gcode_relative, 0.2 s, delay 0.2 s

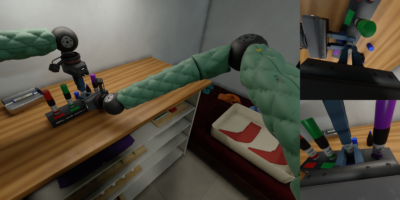R 700 311 56, 53 83 -17, 84 -54 0, 20. L 699 308 100, 1 0 -100, 54 84 0, 12. Base. Camera 148 2 437, 80 -1 -59, -1 -100 0

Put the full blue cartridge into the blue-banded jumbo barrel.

T1 G91 G1 X0.0 Y0.0 Z0.0 A0.0 B0.0 C0.0 S0.5
T2 G91 G1 X0.0 Y0.1 Z2.0 A0.0 B0.0 C0.0 S7.4
